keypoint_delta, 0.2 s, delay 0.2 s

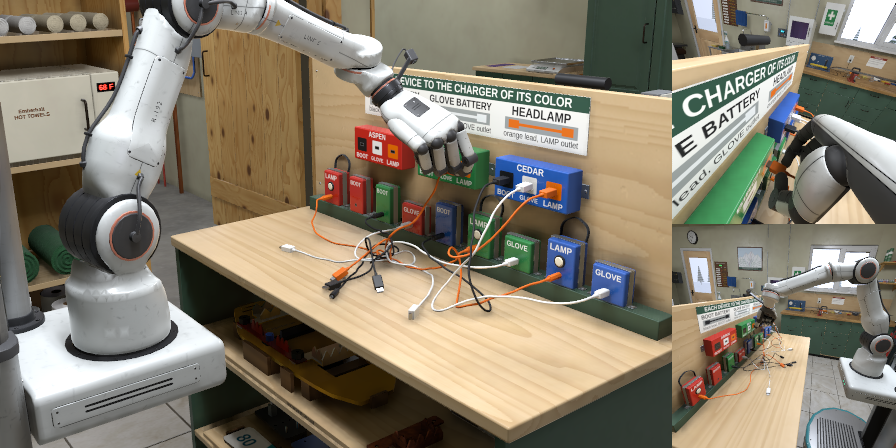R 218 373 1497, 32 91 26, 62 1 -78, 3, tips 27 48 154, 26 82 157, 9 64 89, -14 62 79, -32 60 72. Base. Camera 570, -1 30 95, 100 2 0

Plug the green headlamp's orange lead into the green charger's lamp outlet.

R502500504504500495497500501t502516493i503485492m500499500r500500500l500500501
